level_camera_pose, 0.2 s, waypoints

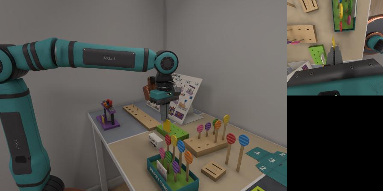R 76 293 604, 0 100 -1, -83 0 -56, 3. Base. Camera 1281, -1 31 95, 100 4 0
R519573401500600499417500444003 B500500500

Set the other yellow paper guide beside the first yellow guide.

R502573413500600500416500445000
